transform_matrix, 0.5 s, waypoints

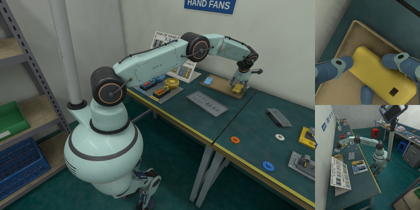R 723 -259 38, 42 4 -90, -90 -9 -43, 46, tips 0 -30 146, 28 14 147, -28 15 146. Base. Camera -263 -483 572, 56 54 -63, 70 -72 0
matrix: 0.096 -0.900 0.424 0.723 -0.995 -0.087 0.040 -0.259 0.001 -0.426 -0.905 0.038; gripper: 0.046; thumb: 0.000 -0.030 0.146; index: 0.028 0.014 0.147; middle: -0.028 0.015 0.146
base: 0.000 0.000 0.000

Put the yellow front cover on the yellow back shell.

matrix: 0.587 -0.736 0.337 0.653 -0.809 -0.530 0.253 -0.202 -0.008 -0.422 -0.907 0.055; gripper: 0.031; index: 0.023 0.013 0.146; middle: -0.024 0.014 0.145
